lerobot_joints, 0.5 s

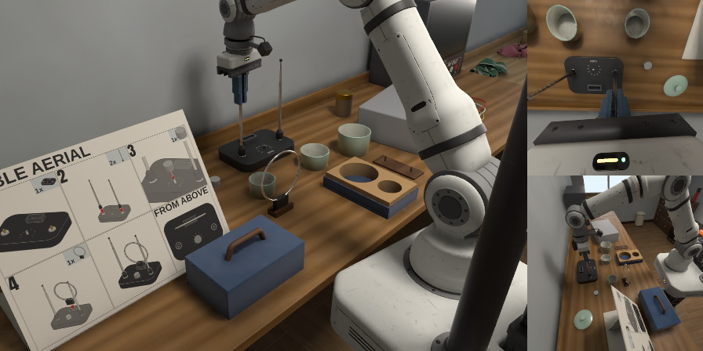R joints -6 34 78 0 67 170, 670 68 196, 0 0 -100, -27 96 0, 7. Torso joints 536. Camera -292 651 652, 71 -48 -52, -56 -83 0
{"j1.pos": -6.3, "j2.pos": 34.2, "j3.pos": 78.3, "j4.pos": 0.0, "j5.pos": 67.3, "j6.pos": 170.4, "grip.pos": 6, "t1.pos": 536.4}

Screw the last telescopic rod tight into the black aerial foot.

{"j1.pos": -6.3, "j2.pos": 34.2, "j3.pos": 78.4, "j4.pos": 0.0, "j5.pos": 67.1, "j6.pos": 170.8, "grip.pos": 19, "t1.pos": 536.3}
